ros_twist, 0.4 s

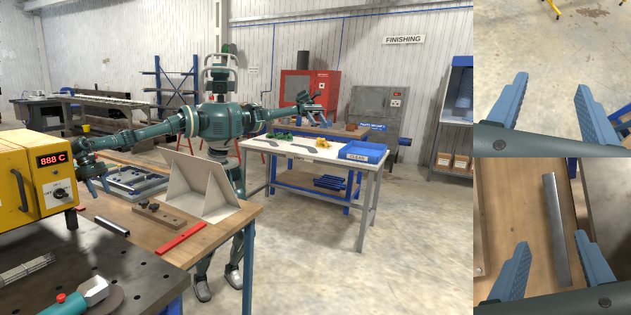R 366 -688 149, 47 27 -84, 49 -87 0, 46. L 535 290 396, 83 -17 -53, -19 -98 2, 49. Base. Camera 1560 -725 619, -84 46 -28, 48 88 2

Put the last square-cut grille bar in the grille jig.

right_twist: {linear: {x: -0.060, y: -0.028, z: -0.075}, angular: {x: 0.00, y: 0.00, z: -0.08}}
right_gripper: {position: 0.046}
left_twist: {linear: {x: 0.000, y: 0.000, z: 0.000}, angular: {x: 0.00, y: 0.00, z: 0.00}}
left_gripper: {position: 0.049}
cmd_vel: {linear: {x: 0.000, y: 0.000}, angular: {z: 0.000}}
